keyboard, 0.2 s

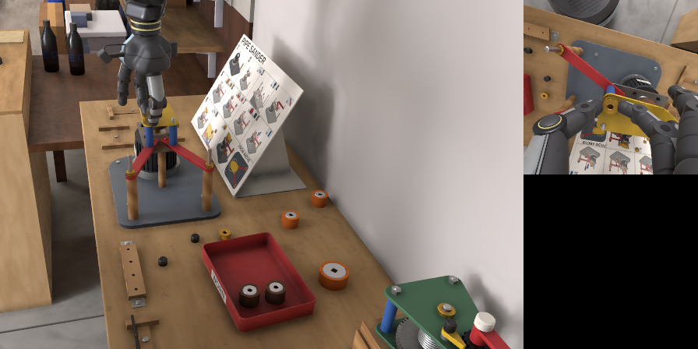R -209 525 1131, 1 100 0, -49 0 87, 19, tips 0 -23 175, 30 94 176, 0 19 177, -30 103 173. Camera 1572, 4 51 86, 100 -7 0

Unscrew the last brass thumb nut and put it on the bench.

> a1 q20 x15
